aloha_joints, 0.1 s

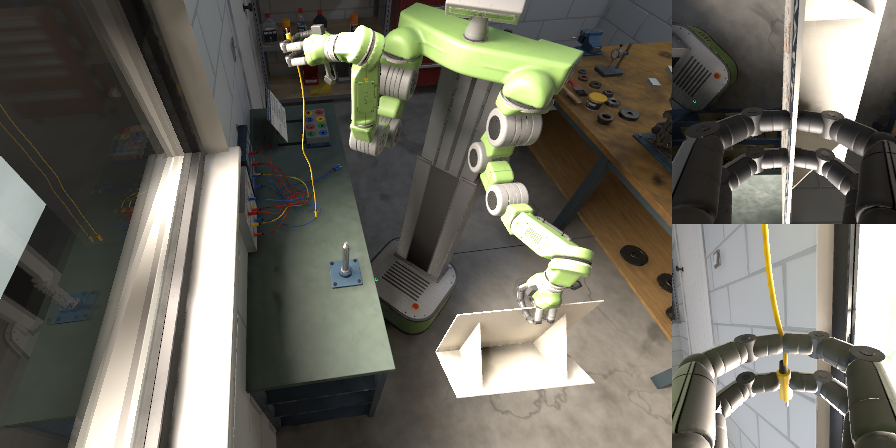R joints -15 35 71 68 28 136 46, 402 -355 784, 5 -96 -27, 100 5 0, 0, tips 18 -6 129, 18 5 130, -18 10 129, -18 -10 129. L joints 46 -19 90 45 114 155 -67, 366 493 280, 0 1 -100, 70 72 1, 0, tips 18 13 129, 18 -2 128, -18 -2 129, -18 13 129. Torso joints 806. Base. Camera 1071 376 1250, -48 -41 -78, -64 77 -1
[0.804, -0.330, 1.563, 0.792, 1.986, 2.706, -1.161, 0.00, 0.018, 0.013, 0.129, 0.018, -0.002, 0.128, -0.018, -0.002, 0.129, -0.018, 0.013, 0.129, -0.263, 0.608, 1.237, 1.188, 0.496, 2.376, 0.795, 0.00, 0.018, -0.006, 0.129, 0.018, 0.005, 0.130, -0.018, 0.010, 0.129, -0.018, -0.010, 0.129, 0.806, 0.000, 0.000, 0.000]

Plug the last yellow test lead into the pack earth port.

[0.804, -0.334, 1.567, 0.795, 1.987, 2.707, -1.162, 0.00, 0.018, 0.002, 0.121, 0.018, 0.014, 0.115, -0.018, 0.014, 0.116, -0.018, -0.005, 0.116, -0.323, 0.702, 1.143, 1.072, 0.440, 2.432, 0.872, 0.00, 0.018, 0.014, 0.113, 0.018, -0.025, 0.103, -0.018, -0.020, 0.105, -0.018, 0.020, 0.105, 0.806, 0.000, 0.000, 0.000]
